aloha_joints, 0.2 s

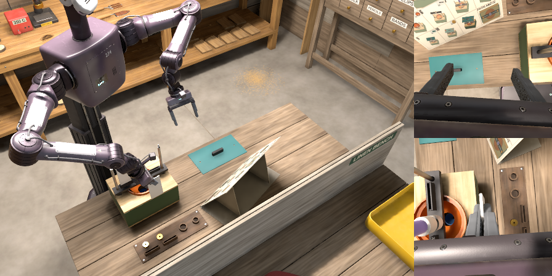R joints 90 60 -117 110 -37 -1 -109, 470 -167 991, 21 41 -89, 90 -44 1, 3. L joints 105 51 -113 131 -64 -21 -50, 431 140 1091, 39 -11 -91, -57 -81 -14, 92. Torso joints 881. Base. Camera 1146 -819 2231, -36 58 -73, 85 52 -1
[1.839, 0.889, -1.971, 2.295, -1.113, -0.370, -0.873, 0.84, 1.563, 1.039, -2.044, 1.916, -0.654, -0.025, -1.895, 0.03, 0.881, 0.000, 0.000, 0.000]

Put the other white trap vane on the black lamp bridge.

[1.776, 0.964, -2.076, 2.227, -0.975, -0.432, -1.025, 0.84, 1.603, 1.052, -2.030, 2.083, -0.694, -0.112, -1.776, 0.00, 0.879, 0.000, 0.000, 0.000]
